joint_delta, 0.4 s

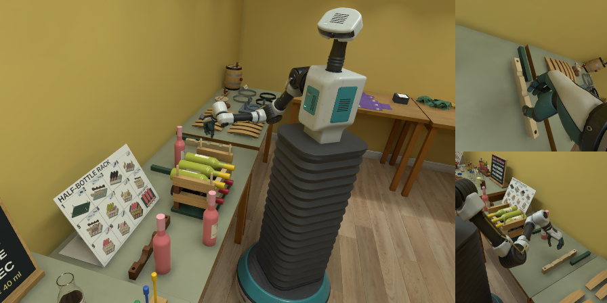R joints -5 38 101 1 -94 79, 344 -521 126, -10 -1 -99, 23 -97 -2, 34, tips 15 22 124, 21 71 125, 4 71 125, -13 72 122, -28 73 110. Torso joints 441. Base. Camera 845 999 902, -33 -81 -48, -94 34 7

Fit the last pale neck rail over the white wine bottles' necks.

R536499400497484631501t500500500i500500500m500500500r500500500l500499500 B500500500
